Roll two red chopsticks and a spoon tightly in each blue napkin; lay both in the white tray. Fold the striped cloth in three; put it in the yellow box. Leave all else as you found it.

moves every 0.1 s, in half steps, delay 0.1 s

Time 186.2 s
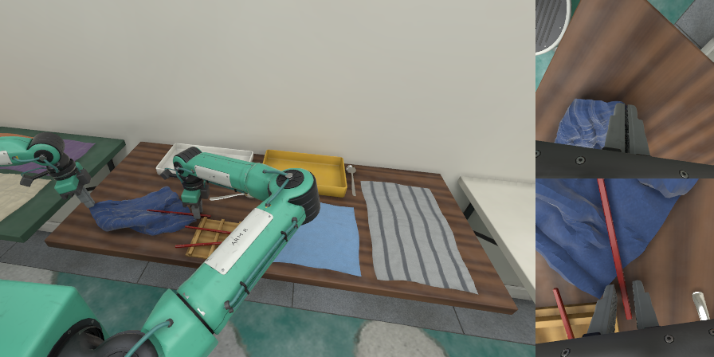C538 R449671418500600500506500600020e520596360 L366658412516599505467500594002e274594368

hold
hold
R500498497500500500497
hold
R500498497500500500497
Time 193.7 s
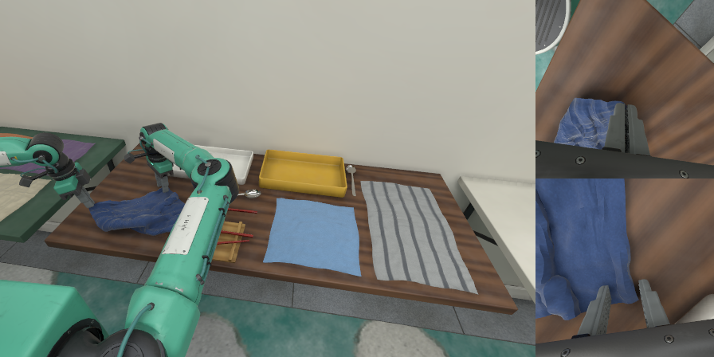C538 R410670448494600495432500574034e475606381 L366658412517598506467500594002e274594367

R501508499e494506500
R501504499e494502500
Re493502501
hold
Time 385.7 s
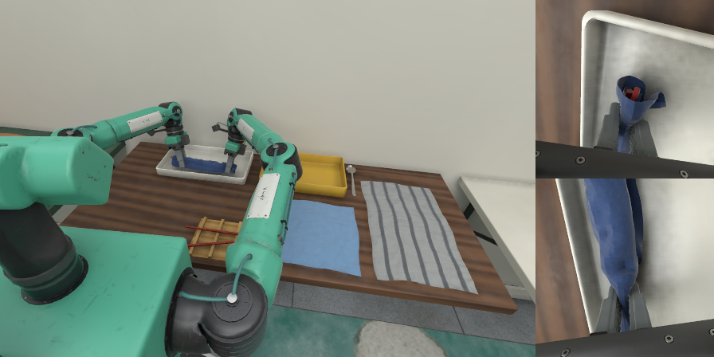C538 R468668475476594474512529595010e515606402 L421668481517594470512529595012e370608414

R504506533528500497500 L504506533527500496500
R506502537533500496500 L504500535533500496500
R504500538533500496500 L504500538534500494500
R504500538531500497500 L504500538531500494500
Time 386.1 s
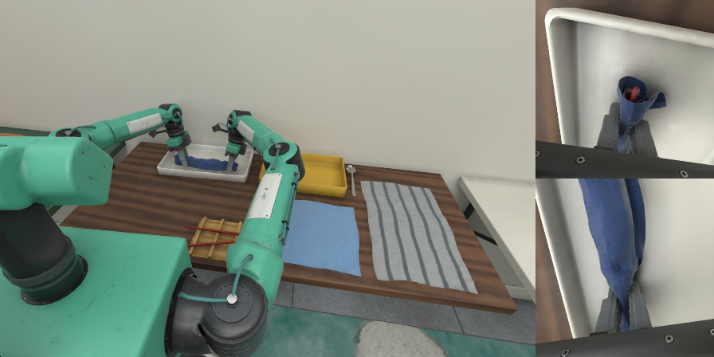C538 R469670482478597492512511599010e517605401 L422670488519597486512511599012e367607414

R504500535528500497500 L506498534527500496500
R506500531525502497500e501492501 L504496530525500497500
R504498530524502496500 L504496530525500497500
R503498528523500497500 L503496528523500497500
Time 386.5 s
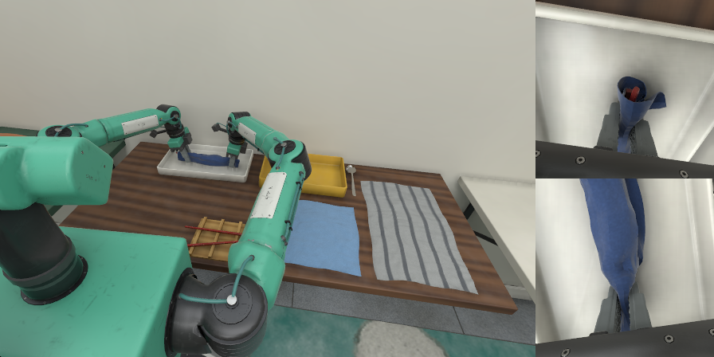C538 R470670491480597513512489599010e521602400 L423671497522597508513490599012e361605414

R503498528521500499500 L501498527521500496500e497498500
R503500525520500497500 L503496525520500497500
R504500521517500497500 L504498521517500497500
R506500514510500499500 L504498513
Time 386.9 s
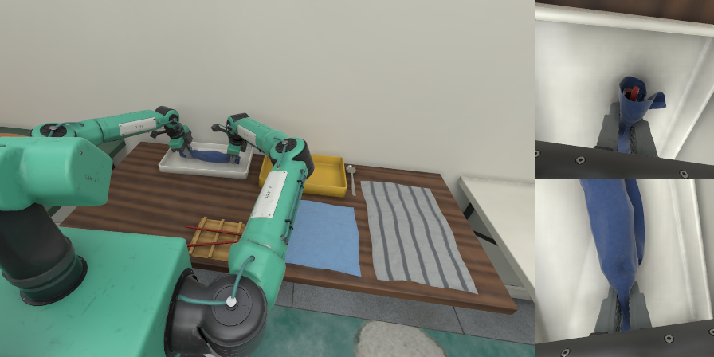C538 R470669497483594528512473596011e522600400 L423670503524594523512473595012e359603413

L501498501503500500500
hold
hold
hold
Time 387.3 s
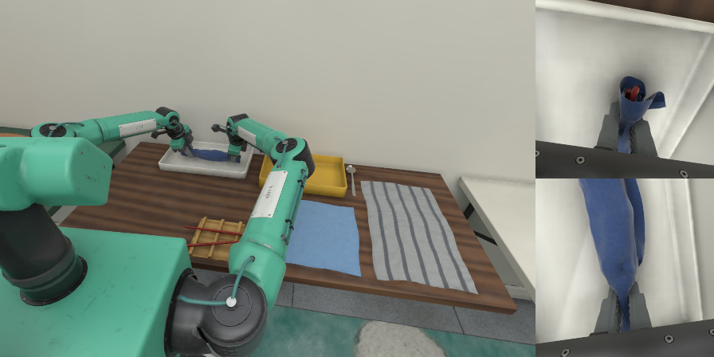C538 R470669499483593532512470594010e522600399 L424670505524593528512469594012e359603413

hold
L499500499
hold
hold
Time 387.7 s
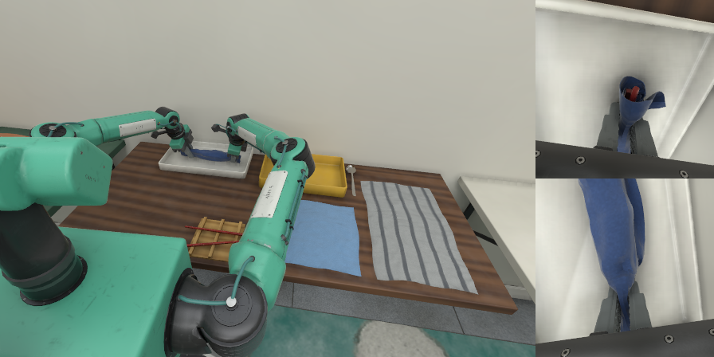C538 R470669499483593532512469594010e522600399 L424670505524593527512469594013e359603413

R501502493 L499500490
R501502484 L499500484
R503502477 L500502477
R503502475 L500502475
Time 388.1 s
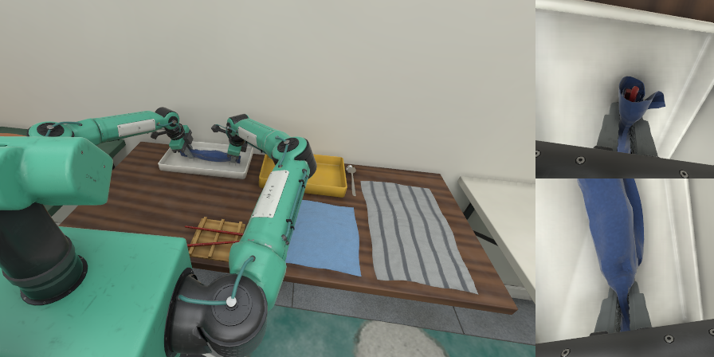C538 R470669498483593533512469594010e524599399 L424670504524593528512469594012e357603413

R501502473 L497502475
R501502473 L497502475
R503502477 L499502476
R503502480 L499502479
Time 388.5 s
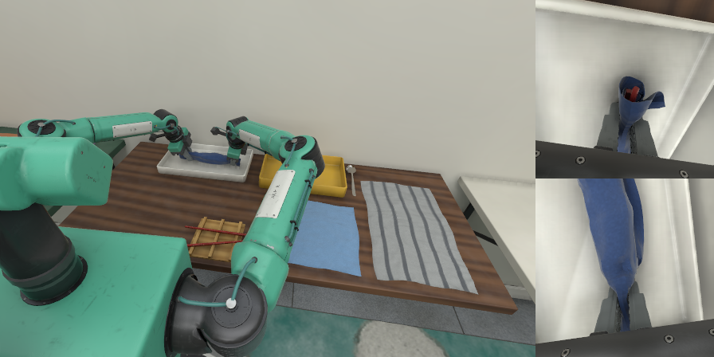C538 R471669493483593533512469594010e528597397 L424670499525593528512468594012e353600412

hold
hold
hold
hold
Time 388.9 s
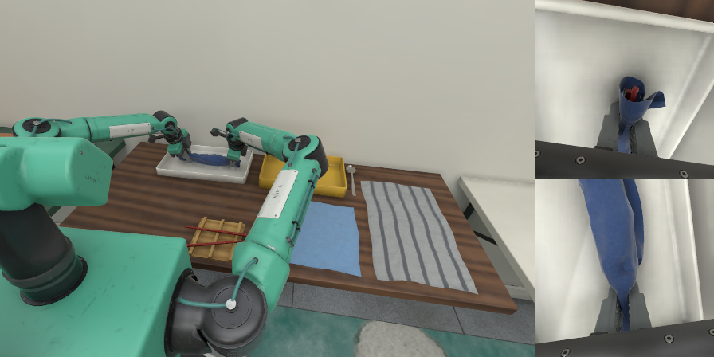C538 R471669491483593533512469594010e530596396 L424670497525593528512468594012e351599412

R501494504 L497494503499498501500
R500488514500498500500 L497488511
R499488521 L499488521500498500500
R500492525 L500492525
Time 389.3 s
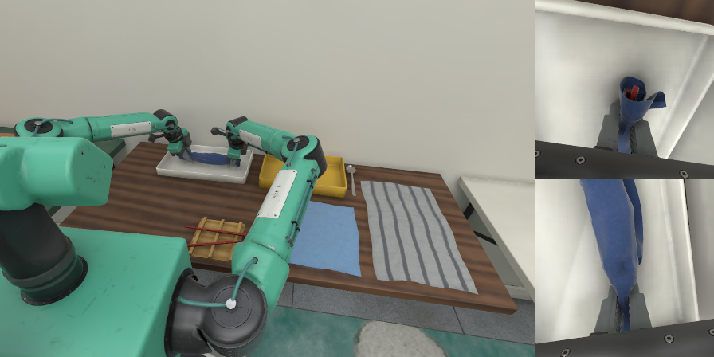C538 R471668493482593533511469594010e528597397 L424669498524593527511469595012e352599412

R499494530 L499496530
R499498530 L499498530
R501502527 L501500527
R501502521 L501500521
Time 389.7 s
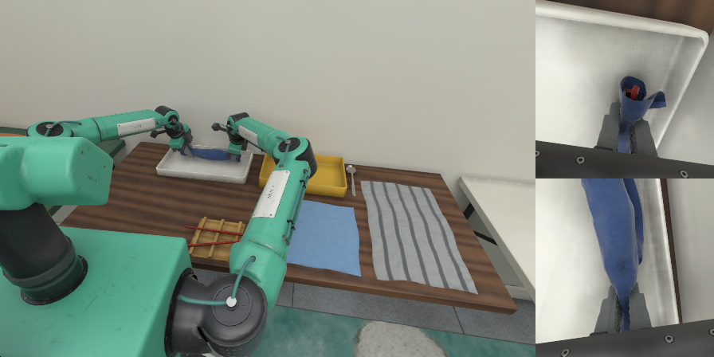C538 R471668499482593532511469594010e523600399 L423669505524593527511470595012e358603413

R500500511 L500500511
hold
hold
hold
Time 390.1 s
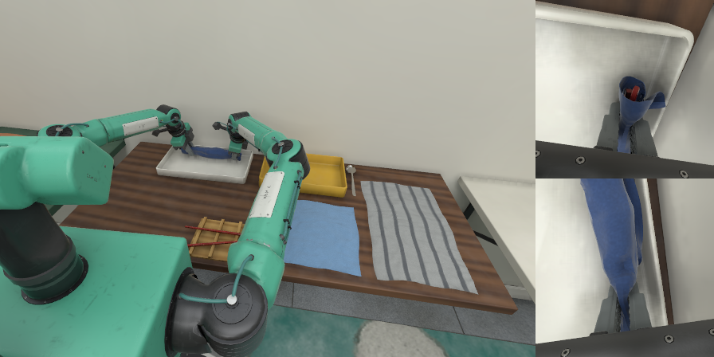C538 R471668503483593532511469594010e519602401 L424669508524593527511470595012e362605414

L500498497
hold
hold
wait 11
R499498496500500500514 L500496497501500499514
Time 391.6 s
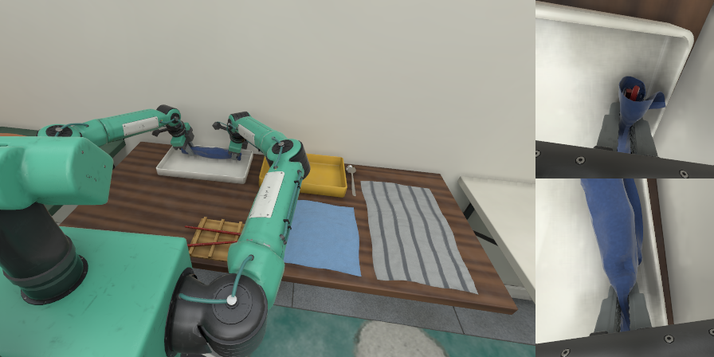C538 R471668503483593533511469594010e519602401 L424669508524593527511469595012e362605414

R500496494500500500531 L500496494501500499531
R500492492 L499494490500500500500
R500494486500500500518 L497494486499500501519
R499492484 L497492483
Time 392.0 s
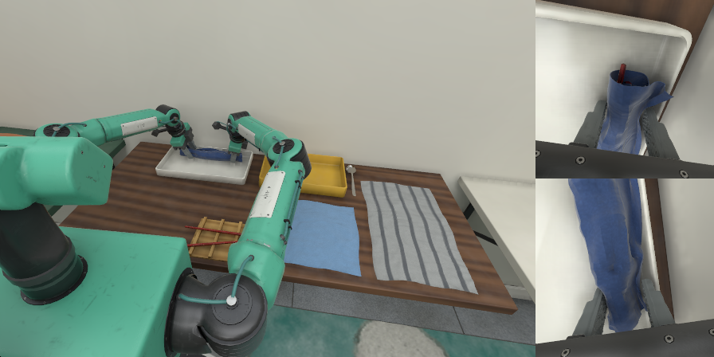C538 R471667502483593532511469594049e520602400 L424668507524593528511469595050e361604413

R500492483501500499510 L496492482501500499511
R499482482 L494482483
R503466480 L492466483
R507450479 L489450480
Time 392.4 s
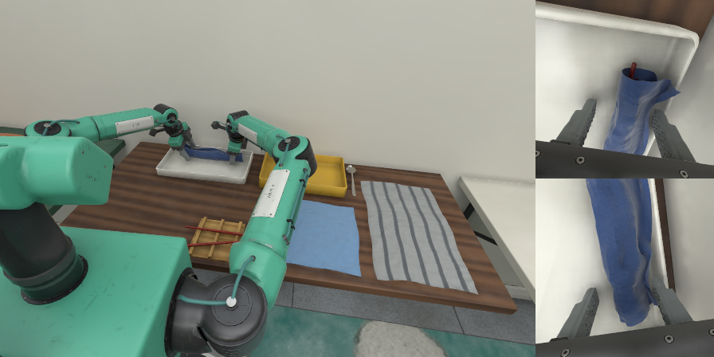C538 R471664498483593533511469594064e523599399 L423666504525593528511469594066e357601413

R510438479 L487438479
R511426477e513458484 L483426480
R509426477 L484428482499500501500
R506452486 L490454487
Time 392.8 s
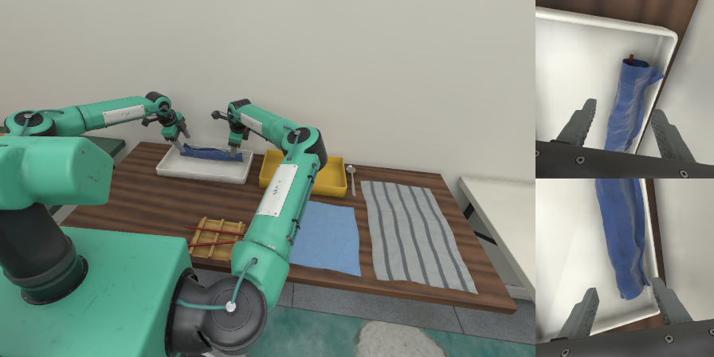C538 R473650494483593533511468594064e528590395 L420652500525593528511469594066e351593410

R503486494
L501500499
hold
hold
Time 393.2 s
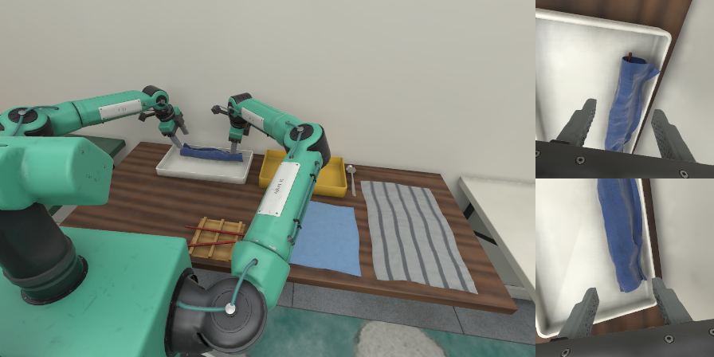C538 R473647493483593533511469594064e529587394 L419648499524593527511470595066e349591409

hold
R500496497
L500496497
Le510498501
hold
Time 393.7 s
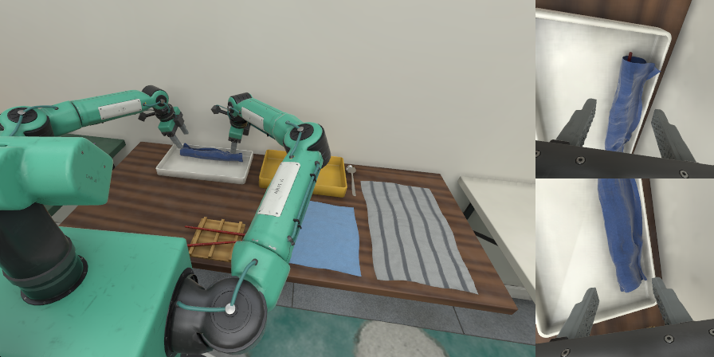C538 R473647493483593533511469594064e529587394 L419648499524593527511469595066e349590409

hold
hold
B500498500
B499492500
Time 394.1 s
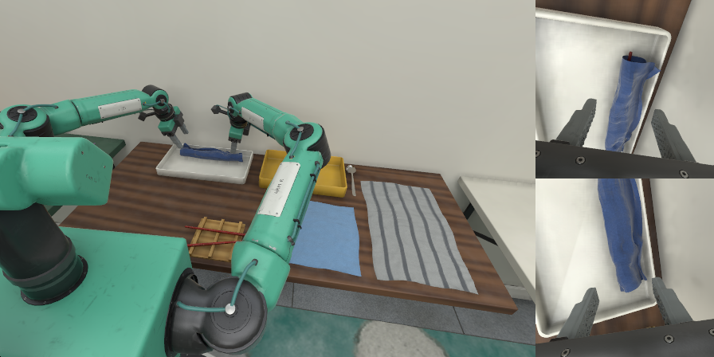C538 R473647493483593533511469594064e529587394 L419648499524593527511469595066e350589409

L500498497 B497482500
B495473500
B494465500
B492457500
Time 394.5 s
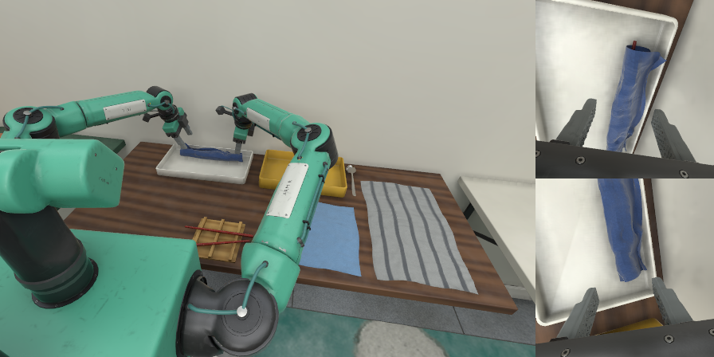C538 R480647491483593533511469594064e536587392 L425648497524593527511470595066e357589407

B491450500
B490445500
B490440500
B489437500
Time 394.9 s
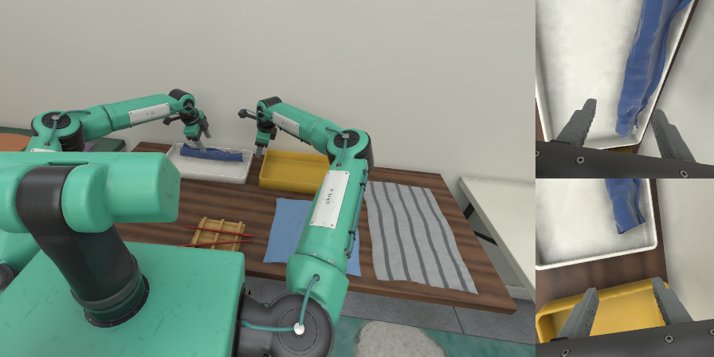C538 R501647486483593533511469594064e558587387 L447648492524593527511469595066e378589402

B488435500
B488434499
B488434500
B489436500
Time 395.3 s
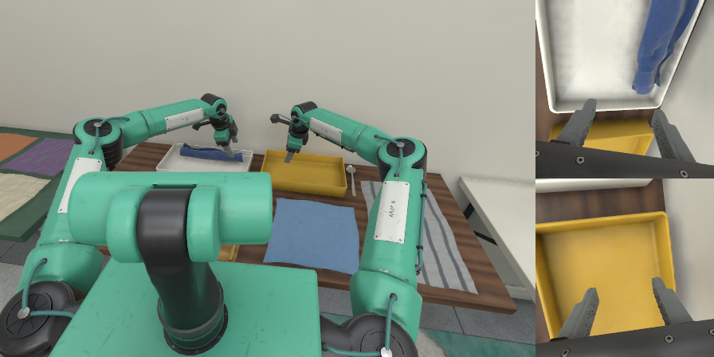C538 R530647478483593533511469594064e586587379 L476648484524593527511469595066e406589395

B489439500
B490443500
B491448500
B492454499
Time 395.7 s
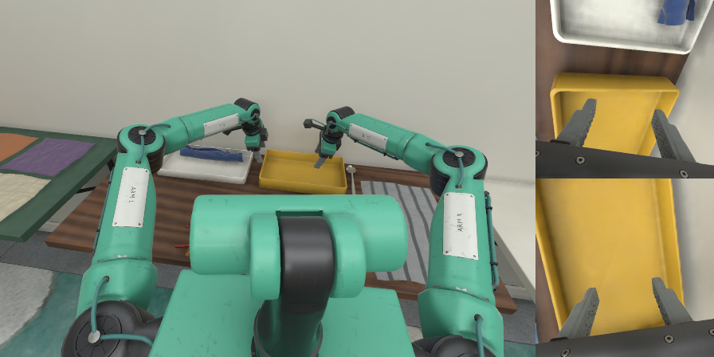C538 R557647471483593533511469594064e613587372 L503648477524593527511469595066e433589388

B494463499
B495471500
B496479500
B498488500
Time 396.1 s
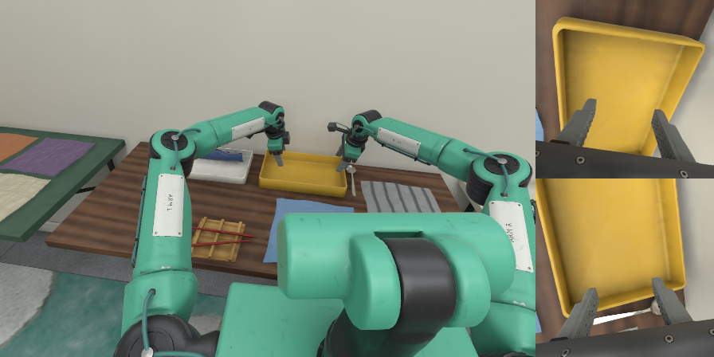C538 R575647467483593533511469594064e630587368 L520648473524593527511469595066e450589384

R497496497
hold
hold
hold
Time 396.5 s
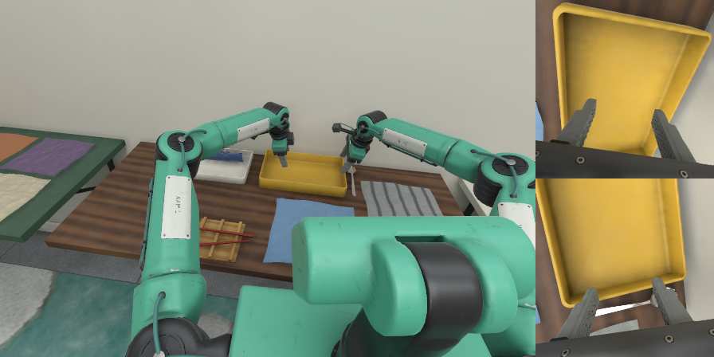C538 R577647466483593533511469594064e633587367 L523648473524593527511469595066e453589383

hold
R507496499500486494460 L482494467497498503500
R511496503500472489500 L462492439494498506500
R513494504499466487500 L453490431493498504500
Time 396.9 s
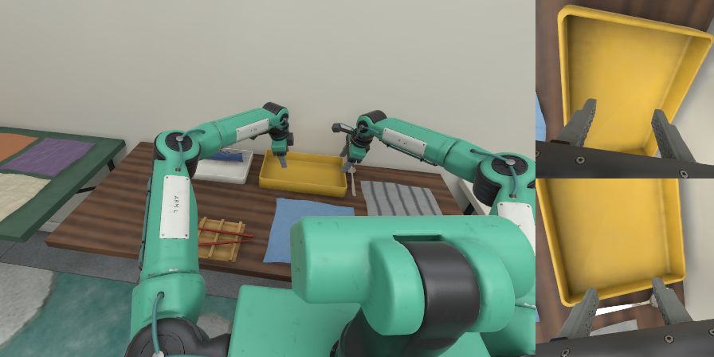C538 R578647467483593532506469595061e633587367 L522647470523594526511471595066e451588382

R514494506499466487500 L455492429493498504500
R517498506500468489500 L456492431493498507500
R517498506500468489500 L458494429492498506500
R518498504499466487500 L458494429492496506500e456480473
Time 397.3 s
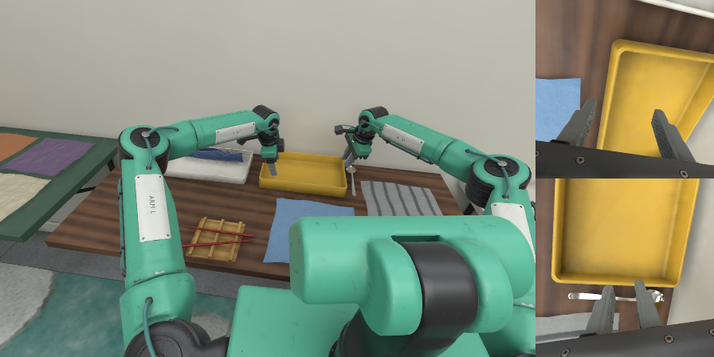C538 R581646468485595527479470593024e631589369 L512646455519596523510475596066e437583376

R516500504499466487500 L456496431493496507500
R516500504501468487500 L458496429493498507500
R517502506501468487500 L458500429492498506500
R517502506499468487500 L458500429492498506500
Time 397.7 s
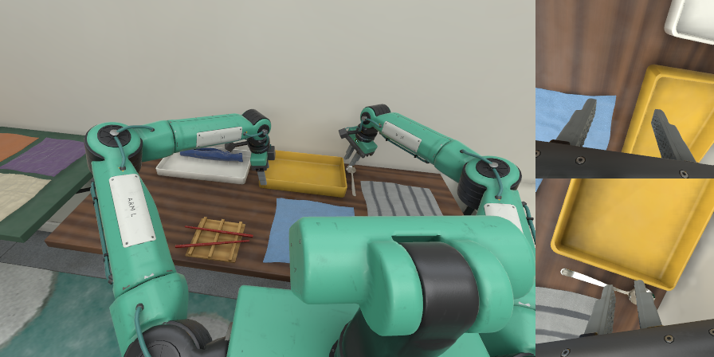C538 R585646470488596523453474584024e628591370 L503645440514597518509481598066e425578368

R516504504499466487500 L459500431492498506500
R516504504500466489500 L459500431492498506500e465492470
R518506504500468489500 L459504431492498506500
R517506503501468487500 L461506429493498507500
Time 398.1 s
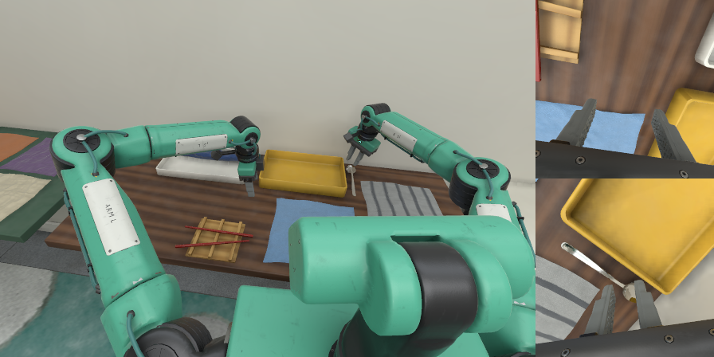C538 R588648472491598520431480569024e624594372 L493646424510599513508487599066e415577361

R514508503500468486500 L461508429493498507500
R514510503499468487500 L463510429492496506500
R514512503499468487500 L462512431492496506500e466506469
R511514503500466489500 L465516431492498506500e470504470
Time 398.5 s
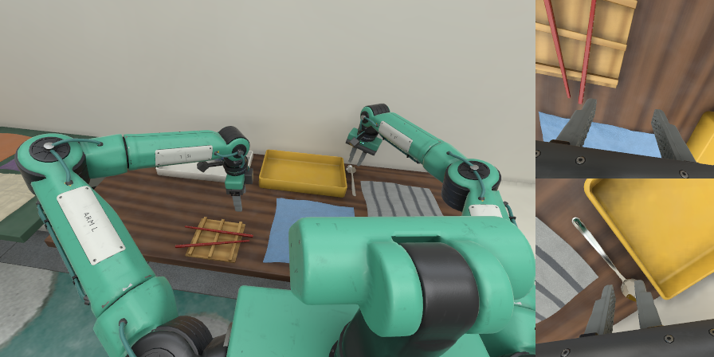C538 R591650473496598518414488550024e621596373 L485648409506600507506492599066e406578353

R510514501500466489500 L469522429492498506500
R510514499500468486500 L475530432493498507500
R506514497500470489500 L480536441494498506500
R503508497500482494500 L490524465494498503500
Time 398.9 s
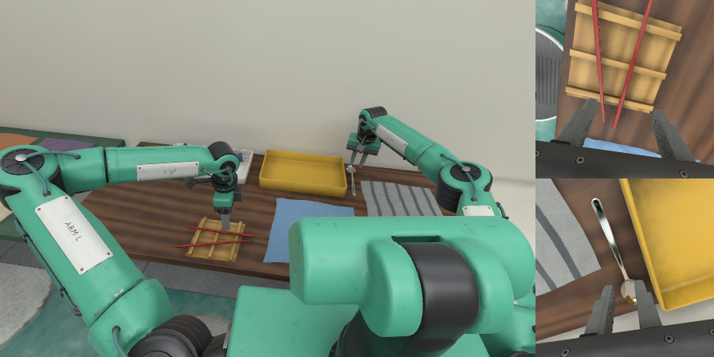C538 R594653474502599517404497526024e619598374 L477653394501600502505498600066e399580346

R501502499500494497500 L499506487
R501498499
hold
hold
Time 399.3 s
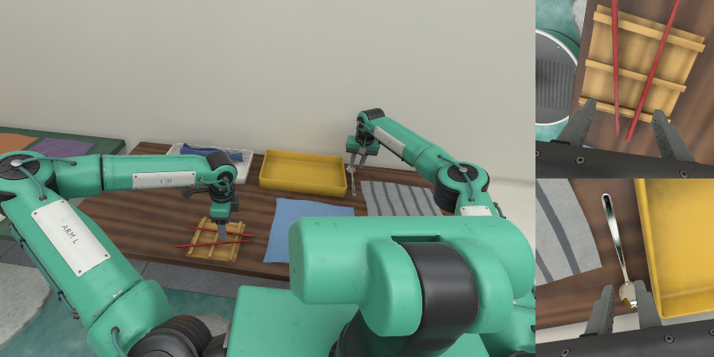C538 R594655474503599517402500518024e618599375 L476656390500600500504500600066e397581345

hold
L501498501
hold
L503500500
hold
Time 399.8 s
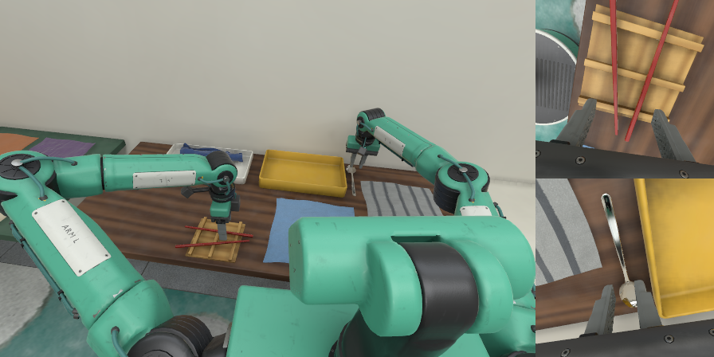C538 R594655474503599517402500518024e618598375 L476656390500600500504500600066e397581345

hold
hold
R503510497 L501508499501502501496
R503524497 L501518499
R501536499500498500500 L501526501e508502511
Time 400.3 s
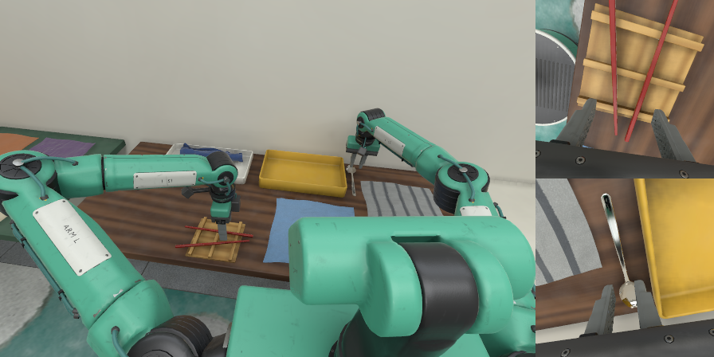C538 R594655474503599517402500518024e618599375 L476657390500600500505500600062e397582346

R503540500500496500500 L501532501e507508513
R503542500 L501532501500502500500e500526514
R501540499501498501500 L501532501e499536516
R501534499 L501528501e499528513
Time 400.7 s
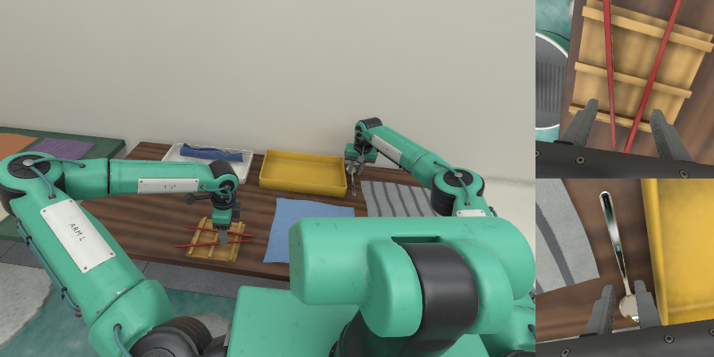C538 R594664475503599517401500516024e618604375 L476664391500600500505500600062e398585348

R503528497500498500500 L501522499
R503514497 L501512499
hold
R500498497
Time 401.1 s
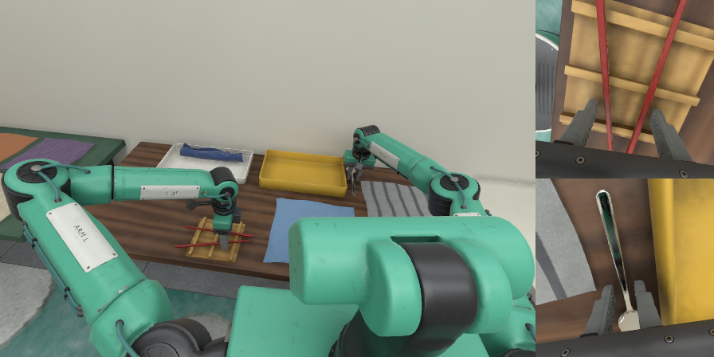C538 R594671475502599517401500515024e618607376 L476670391500600500506500600062e398589349

L501496499500500500496
hold
L500498497500500500496
hold
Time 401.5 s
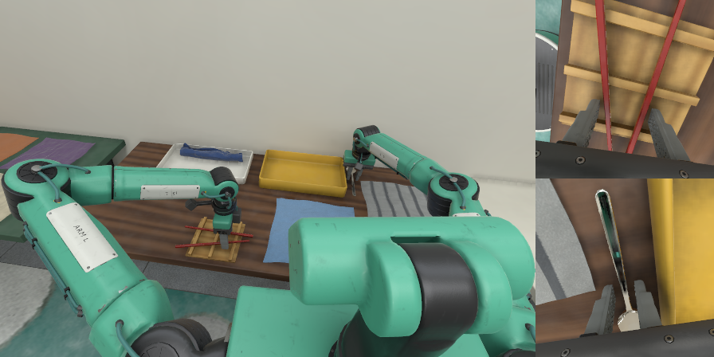C538 R594671475502599517401500515024e618607376 L476670391500600500506500600058e398589349

L501498499500500500496
hold
hold
R501498496500500500496 L500498497500500500496
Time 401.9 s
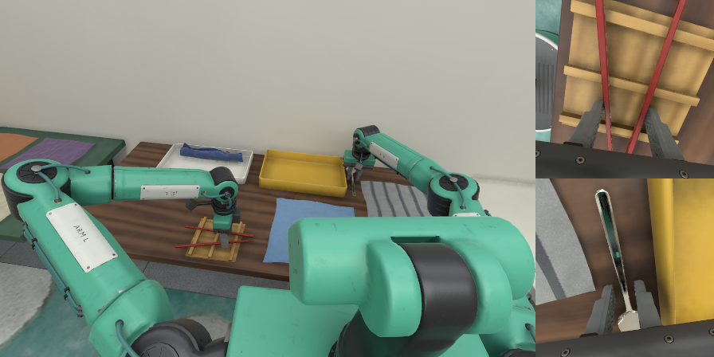C538 R594671475502599517401500515024e618607376 L476670391500600500506500600050e398589349

hold
L501498499500500500496
hold
L503498497500500500496
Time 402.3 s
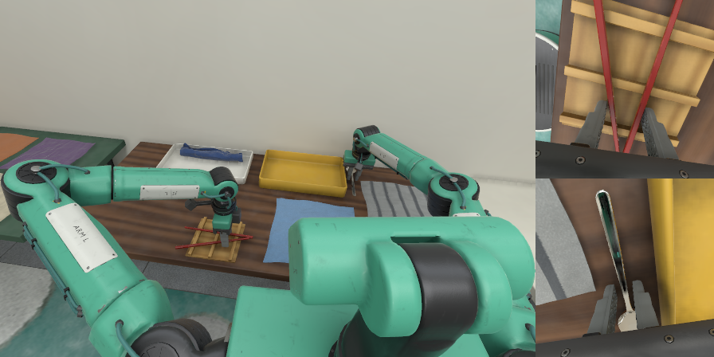C538 R594671475503599517401500515020e618607376 L476670391500600500506500600042e397589349

hold
R501498496500500500496 L500498497501500501496
hold
L501498499500500500496
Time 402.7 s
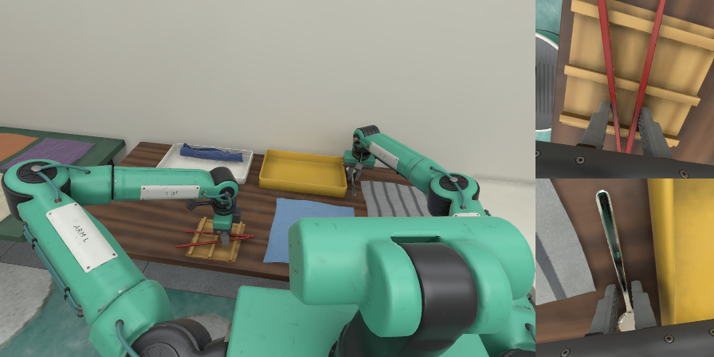C538 R594671475503599517401500515016e618607376 L476670391500600500506500600034e398589349

hold
L501498499500500500496
hold
R501498499501500501496 L501498499500500500496
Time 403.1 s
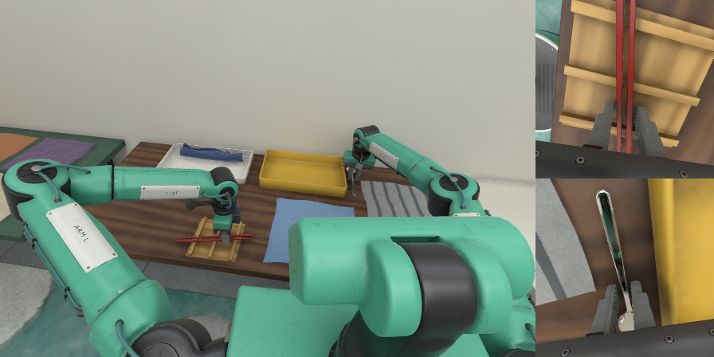C538 R594671475503599517401500515016e618607376 L476670391500600500506500600026e398589349

hold
R501498496 L501498499500500500496
R501498496500500500497
hold
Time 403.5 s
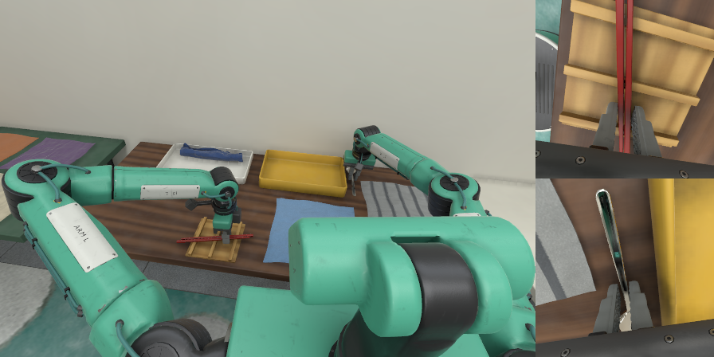C538 R594671475502598517401499515012e619607376 L476670391500600500506500600018e398589349

R500498497
R500498497501500499497 L500498497500500500496
hold
L501498499500500500496
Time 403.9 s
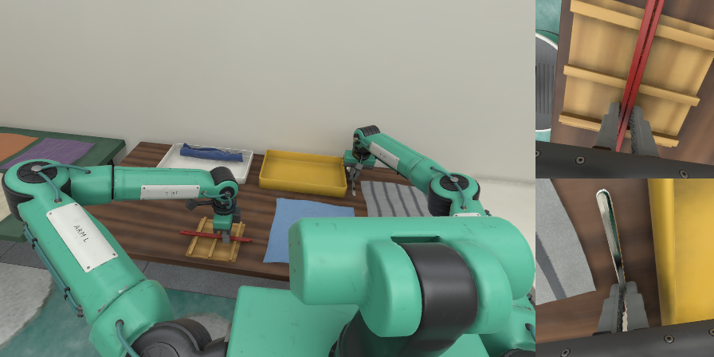C538 R594671475503598517401500515006e618607376 L476670391500600500506500600014e398589349

hold
L503498497501500501497
R501498496500500500506
L500498497500500500497
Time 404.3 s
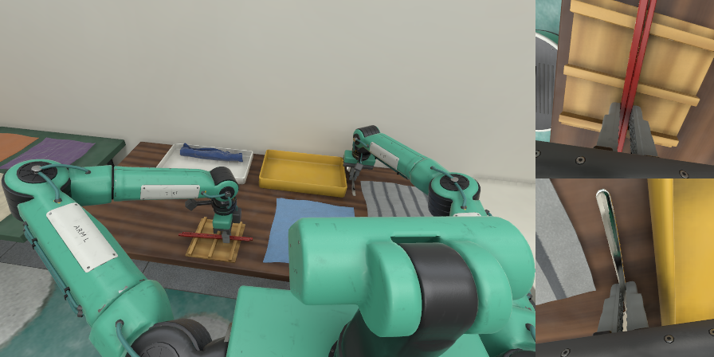C538 R594671475503598517401500515006e618607376 L476670391500600500506500600012e398589349

L500498497500500500497
L501498499500500500497
L501498499500500500497
L501498499500500500497
L501498499500500500497
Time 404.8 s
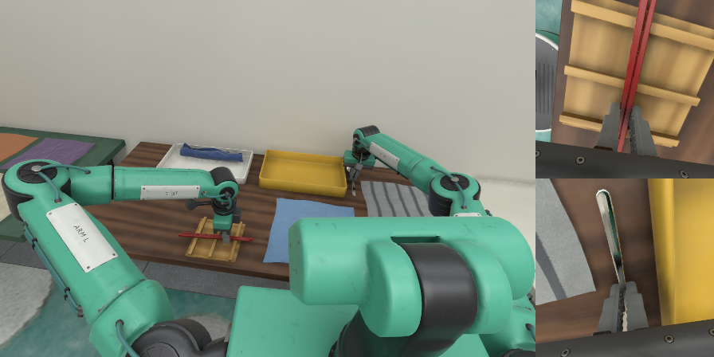C538 R594671475503598517401500515006e619607376 L476670391500600500506500600012e398589349

L501498499500500500497
L501498499500500500497
L500498497500500500497
L500498497501500501497
L501498499501500501497
hold
L501498499500500500497
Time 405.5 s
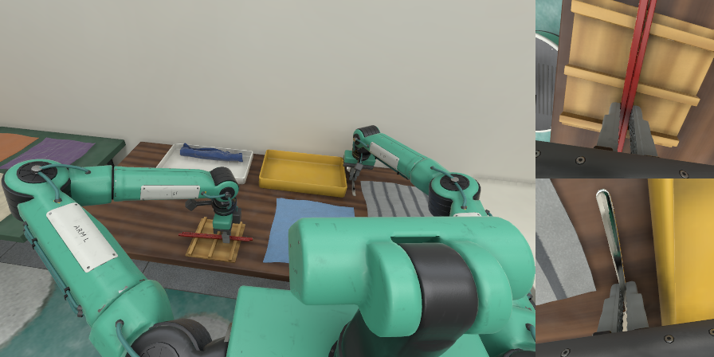C538 R594671475503598517401500515006e619607376 L476670391500600500506500600012e398589349

L500498497500500500497
L500498497500500500497
L501498499500500500497
L501498499500500500497
L501498499500500500497
L501498499500500500497
L501498499500500500497
L501498499500500500497
hold
L500498497500500500497
L501498496500500500497
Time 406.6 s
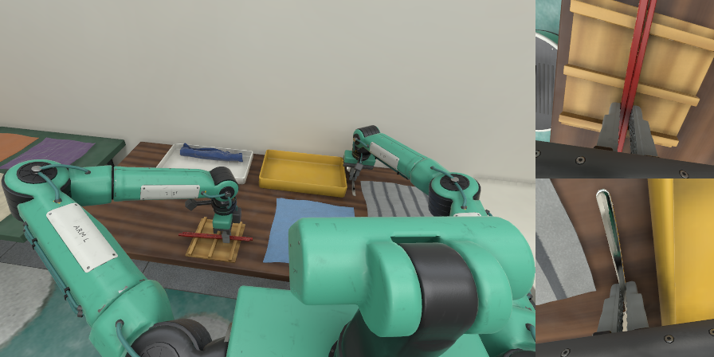C538 R594671475503598517401500515006e619607376 L476670391500600500506500600012e398589349

L503498497501500501497
L501498499
hold
hold
L501498499500500500497
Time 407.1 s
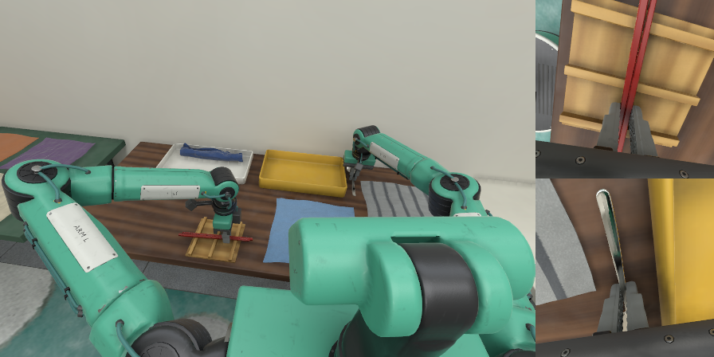C538 R594671475503598517401500515006e619607376 L476670391500600500506500600012e398589349

L501498499500500500497
L501498499500500500497
L501498499500500500497
L500498497500500500497
L500498497500500500497
L501498499500500500497
L501498499500500500497
hold
L501498499500500500497
L501498499500500500497
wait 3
L500498497501500501497
